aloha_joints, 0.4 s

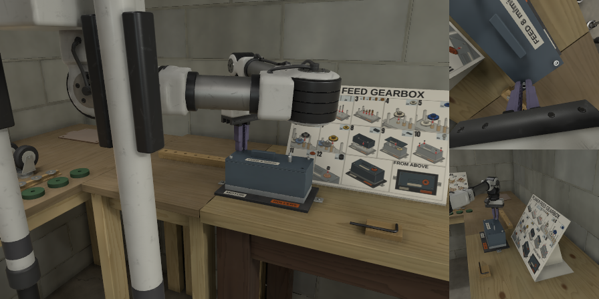R joints 78 87 -86 124 90 -94 -18, 625 -105 109, 0 1 -100, -90 43 0, 9. Torso joints 639. Base. Camera -237 -459 399, 86 41 -31, 42 -91 -1
[1.354, 1.524, -1.509, 2.168, 1.571, -1.640, -0.314, 0.08, 0.639, 0.000, 0.000, 0.000]

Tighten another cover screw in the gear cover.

[1.349, 1.503, -1.527, 2.162, 1.549, -1.640, 0.584, 0.00, 0.650, 0.000, 0.000, 0.000]
